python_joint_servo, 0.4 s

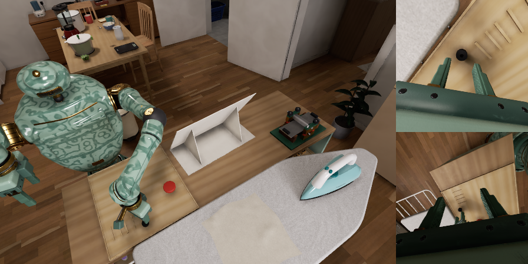R joints 147 24 -107 80 -95 125 109, 499 -132 329, 0 0 -100, -99 16 0, 68. L joints 114 16 -107 66 -105 99 -43, 612 105 80, -1 0 -100, -87 -49 1, 42. Torso joints 239. Base. Camera 1048 163 889, -62 31 -72, 50 86 -6
right.servo_j([2.565, 0.416, -1.870, 1.397, -1.651, 2.174, 1.904])
right.gripper.move(0.068)
left.servo_j([1.982, 0.274, -1.859, 1.157, -1.827, 1.730, -0.749])
left.gripper.move(0.042)
torso.move(0.239)
base.move(0.000, 0.000, 0.000)

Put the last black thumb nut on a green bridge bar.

left.servo_j([1.934, 0.277, -1.863, 1.164, -1.843, 1.682, -0.720])
